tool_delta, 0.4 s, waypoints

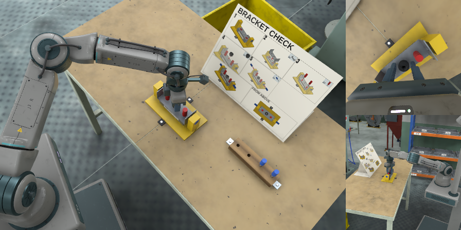R 28 950 553, 0 100 0, 13 0 -99, 40. Base. Camera 1013, 1 88 47, 100 -2 0

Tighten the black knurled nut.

R500500500500500399500 B500500500
